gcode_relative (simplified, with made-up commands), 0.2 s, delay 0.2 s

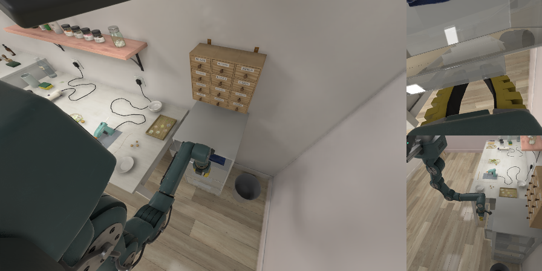R 56 318 818, 0 0 -100, 100 1 0, 26. Base. Head 113 54. Camera 171 67 1566, -23 53 -81, 92 40 0

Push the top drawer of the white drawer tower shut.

G91 G1 X-0.2 Y11.9 Z0.2 A0.0 B0.0 C0.0 S24.9
